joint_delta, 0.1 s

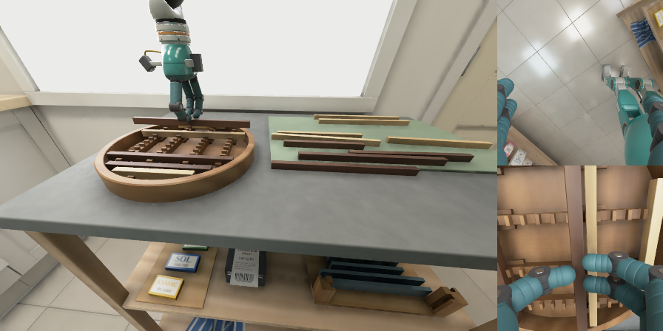R joints 102 58 -102 79 -72 71 -92, 545 -249 73, -1 0 -100, 63 -77 0, 6, tips 0 -13 130, 12 10 131, -12 10 131. L joints 61 101 -18 110 -64 115 -52, 321 403 312, 0 -1 -100, 0 -100 1, 126, tips 0 75 145, 12 -74 147, -12 -74 147. Torso joints 480. Base. Head -46 33. Camera 171 -64 195, 59 -61 -54, -72 -70 0

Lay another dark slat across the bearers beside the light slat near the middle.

R496486503486499496500494t500505497i500496498m500495498 B500500500 E500500
